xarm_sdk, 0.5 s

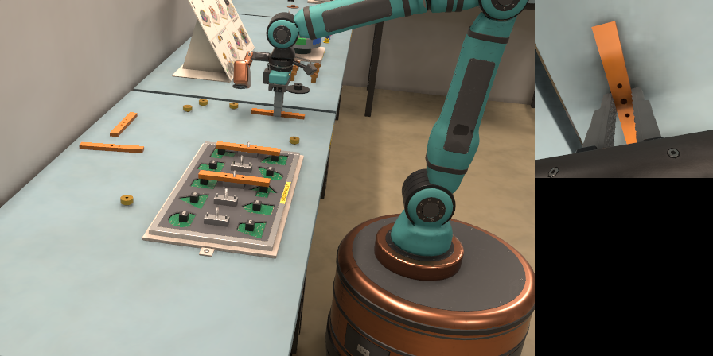R 511 -19 15, 0 0 -100, 9 100 0, 19. Camera 462 1683 647, 4 -90 -44, -100 -7 6
arm.set_servo_cartesian([510.9, -18.8, 15.1, -179.7, -0.2, 174.8])
arm.set_gripper_position(148)

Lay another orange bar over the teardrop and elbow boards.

arm.set_servo_cartesian([515.7, 10.8, 45.6, -179.7, 0.0, 174.8])
arm.set_gripper_position(0)
